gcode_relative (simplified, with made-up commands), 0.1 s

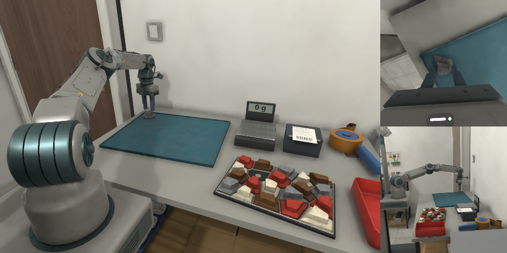R 734 215 57, -1 0 -100, -25 -97 0, 40. Base. Camera -179 -363 455, 84 33 -43, 36 -93 -1

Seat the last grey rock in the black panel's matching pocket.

G91 G1 X0.3 Y-0.2 Z-4.6 A0.0 B0.0 C-0.3 S51.3
